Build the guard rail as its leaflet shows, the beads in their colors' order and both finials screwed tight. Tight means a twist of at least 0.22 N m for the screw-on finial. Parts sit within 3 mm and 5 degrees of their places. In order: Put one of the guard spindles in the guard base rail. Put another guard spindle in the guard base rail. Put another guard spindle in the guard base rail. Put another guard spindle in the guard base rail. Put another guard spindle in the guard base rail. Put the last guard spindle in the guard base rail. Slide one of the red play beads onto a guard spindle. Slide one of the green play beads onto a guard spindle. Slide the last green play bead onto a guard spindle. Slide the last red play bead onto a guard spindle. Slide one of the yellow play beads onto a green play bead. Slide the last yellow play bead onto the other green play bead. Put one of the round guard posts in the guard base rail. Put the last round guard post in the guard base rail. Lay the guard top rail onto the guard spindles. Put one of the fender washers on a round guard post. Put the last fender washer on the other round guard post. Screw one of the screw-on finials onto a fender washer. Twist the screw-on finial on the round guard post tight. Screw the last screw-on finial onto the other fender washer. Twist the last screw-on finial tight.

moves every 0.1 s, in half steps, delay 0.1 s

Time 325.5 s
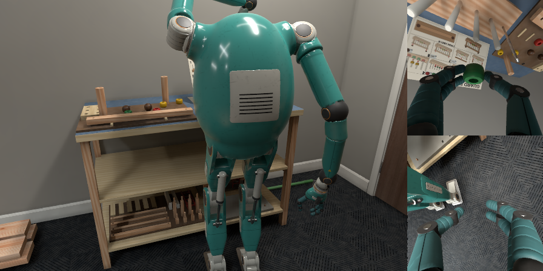C522 R620708525483595528597521489039t500471645i512528647m488528647e622579502 L540526633469584544418500443032t500524645i512475647m488474647e486462602

L617508521502538499500e581522500
L606522520502542499500
L576544513501544498500e532542519
L543558507499540498500
L517548504499526498500
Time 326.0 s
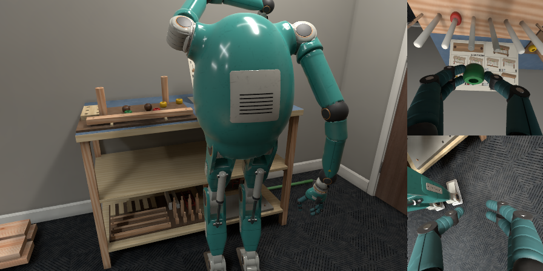C522 R620708524483595527597521489039t500471645i512528647m488528647e622579502 L565535637488584553403500478032t500524645i512476647m488475647e500471605

L504526501t500494499i500505499m500505499
L500516500
hold
Lt500493498
hold
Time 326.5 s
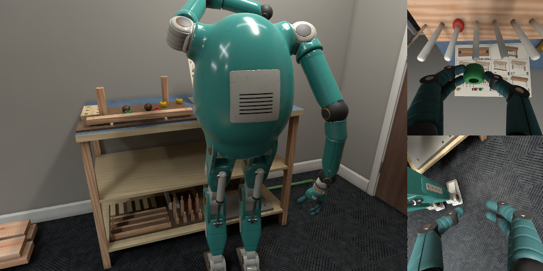C522 R620708525483595528597521489039t500471645i512528647m488528647e622579502 L565538637489584553402500480032t500524646i512475647m488475647e499472606

hold
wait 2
L498514501
L496528499
L498536499
L499536498
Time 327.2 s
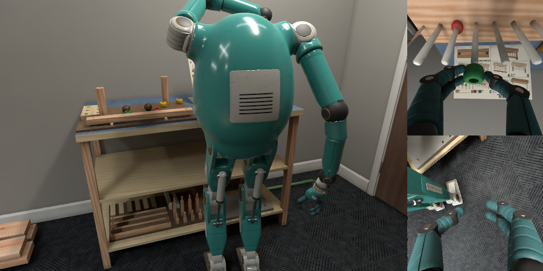C522 R620708525483595528597521489039t500471645i512528647m488528647e622579502 L565544637489584553402500480032t500524646i512475647m488475647e499475607

L499542498
L500550500
L500562500
L500572500e515534509
L502580499e517538508
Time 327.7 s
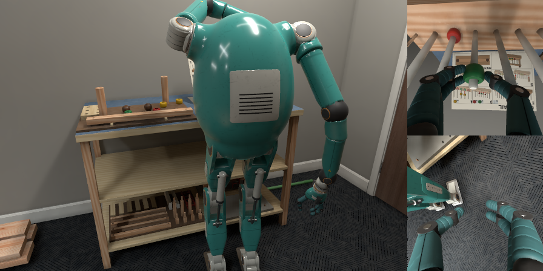C522 R620708525483595528597521489039t500471645i512528647m488528647e622579502 L565558637489584553402500480032t500524646i512475647m488475647e502483610

L502586499e517546510
L500590500e517552510
L500584500e517550508
L499570498e514542505
L499554498
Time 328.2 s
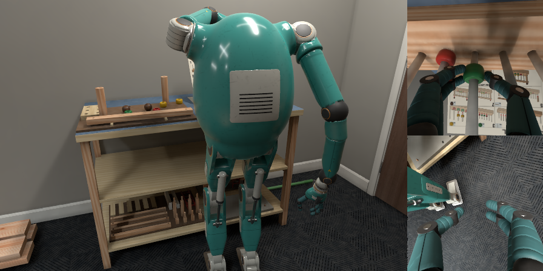C522 R620708525483595527597521489039t500471645i512528647m488528647e622579502 L565581637489584553402500480032t500524646i512475647m488475647e507495612

L500532500
L500520500
L500510500
hold
hold
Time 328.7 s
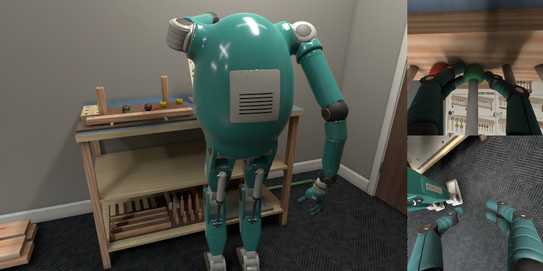C522 R620708525483595528597521489039t500471645i512528647m488528647e622579502 L565586637489584553402500480032t500524646i512475647m488475647e508499612

L500500500
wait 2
L500502500496500499500
L501502502493500498500t500495499i500504499m500504499
L501502502t500498500i500501500m500501500
Lt500501500i500499500m500499500
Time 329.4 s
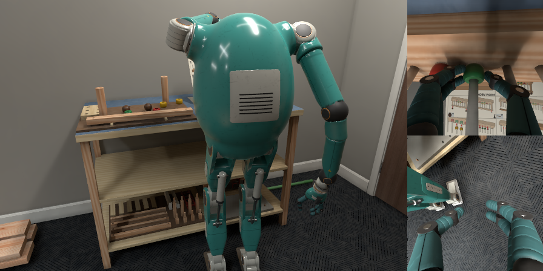C522 R620708525483595528597521489039t500471645i512528647m488528647e622579502 L565586637490586551402500480032t500524646i512475647m488475647e506499613

Lt500502500i500498500m500498500
Lt500503500i500496500m500497500
Lt500503500m500496500
Lt500504500i500498500m500498500
hold
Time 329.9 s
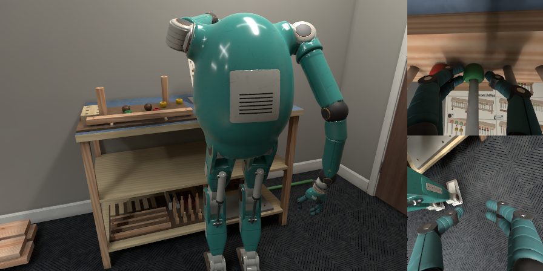C522 R620708525483595528597521489039t500471645i512528647m488528647e622579502 L565586637490586551402500480040t500528646i512472647m488471647e506500613

Lm500501500
hold
L499498498
L500486492
L502470483t500503500i500496500m500497500
L507448469t500505500i500494500m500494500
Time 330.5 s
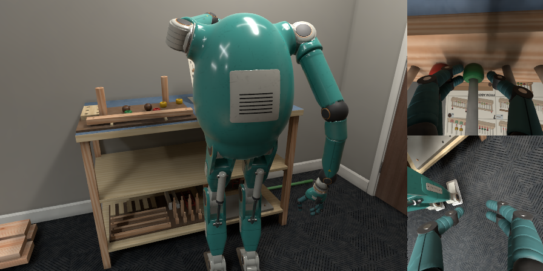C522 R620708525483595528597521489039t500471645i512528647m488528647e622579502 L565584636490586551402500480042t500530646i512471647m488471647e506497612

L510426458
L510404452500498500500e503436481
L512390451500494500500t500501499e506428476
L515382455e505430472
L510386460499494502500e502438475
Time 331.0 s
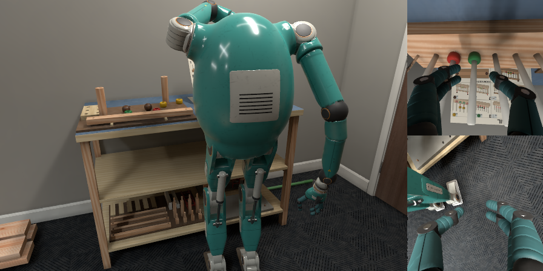C522 R620708525483595528597521489039t500471645i512528647m488528647e622579502 L568560624489585551403501477052t500535646i512466647m488466647e506481607

L494394470501492502500e488442478
L471416485500490500500e470452487
L434436501500490500500
L401460515501490502500
L381482527501492502500
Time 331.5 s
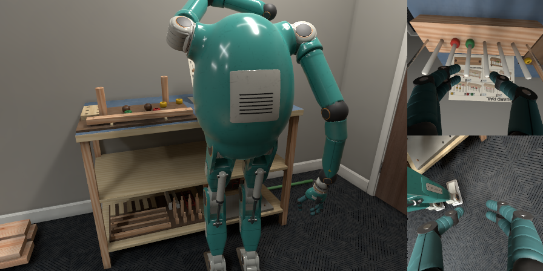C522 R620708525483595528597521489039t500471645i512528647m488528647e622579502 L556536620484585550405501469052t500535645i512466647m488466647e494469605

L376492532501494502500
L377502534501494502500e381498502
L379510534500494500500e381504494
L377514536500494500500e379512486
L377516536501494502500
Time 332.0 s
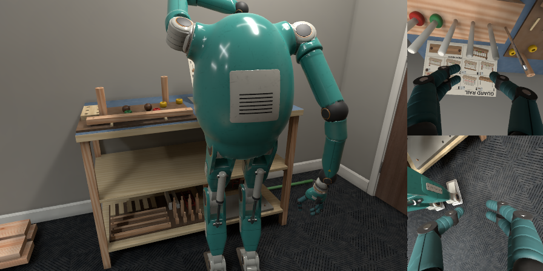C522 R620708524483595528597521489039t500471645i512528647m488528647e622579502 L526537628482585549406501465052t500535645i512466647m488466647e460469605

L380518537501496502500
L381522537501496502500
L380522537501494502500
L380522537500494500500
L381522537500494500500e412524438
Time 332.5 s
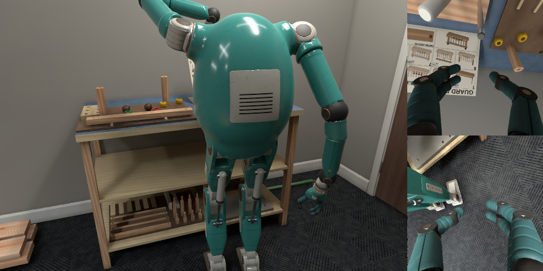C522 R620708525483595528597521489039t500471645i512528647m488528647e622579502 L493542638480585549408500461052t500535645i512466647m488466647e430477594

L380522537501494502500
L380522537501494502500
L380524537500494500500
L382522539502496499500
L380522539502496501500
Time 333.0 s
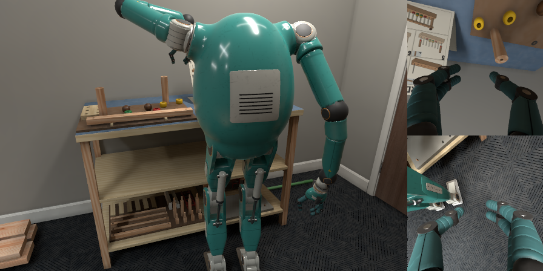C522 R620708525483595528597521489039t500471645i512528647m488528647e622579502 L457549650477585548410500456052t500535645i512466647m488466647e412485577

L380524537501494502500e470514454
L381524537
L383526536502496499500
L383530536502496499500
L381534537500496500500
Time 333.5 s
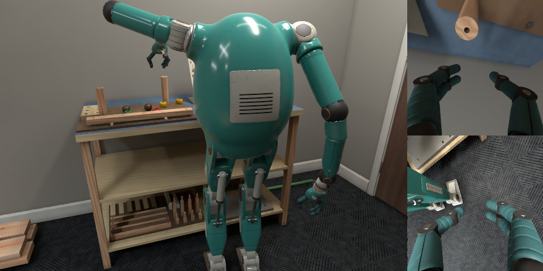C522 R620708525483595528597521489039t500471645i512528647m488528647e622579502 L427555659475585547412500453053t500535645i512466647m488466647e405490568

L383538536501494502500
L385542536502494501500e499520511
L389548535502494501500e503522520
L397558533502492499500
L409570530502492499500
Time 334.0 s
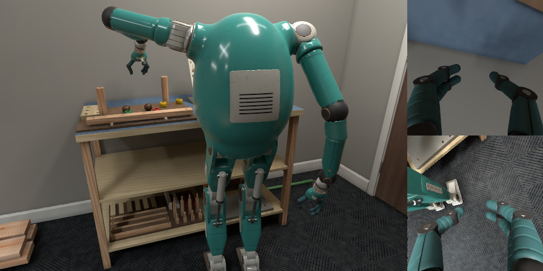C522 R620708525483595528597521489039t500471645i512528647m488528647e622579502 L396567669472584546414500448053t500535645i512466647m488466647e405497572

L436578523501492502500
L464572513501492502500
L487552507
L499532502502498499500
L502516501
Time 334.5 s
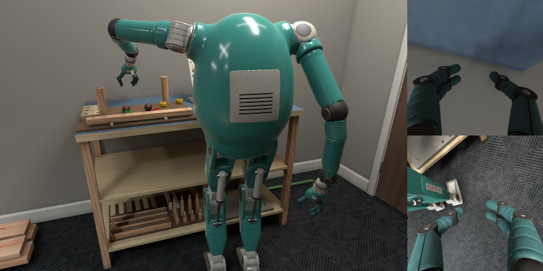C522 R620708525483595528597521489039t500471645i512528647m488528647e622579502 L383584673469584545418500443053t500535645i512466647m488466647e407506578

hold
hold
hold
B500499501
B499496505
B498492510
